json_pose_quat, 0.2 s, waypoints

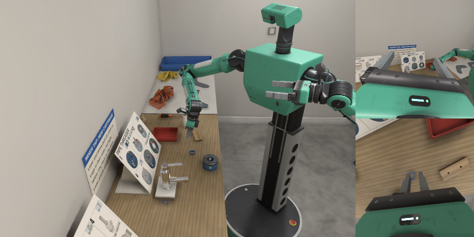R 409 -331 966, 14 -14 -98, -78 -63 -3, 22. L 481 241 1491, 42 -91 -7, -91 -41 -7, 110. Base. Camera 1274 736 1899, -51 -69 -51, -79 61 -4
{"right": {"position": [0.409, -0.331, 0.966], "rotation": [0.032, 0.897, -0.431, 0.095], "gripper": 0.022}, "left": {"position": [0.481, 0.241, 1.491], "rotation": [0.347, 0.602, -0.416, 0.587], "gripper": 0.110}, "base": [0.000, 0.000, 0.000]}

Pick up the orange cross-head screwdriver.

{"right": {"position": [0.395, -0.380, 0.975], "rotation": [0.043, 0.909, -0.401, 0.106]}, "left": {"position": [0.482, 0.241, 1.491]}}
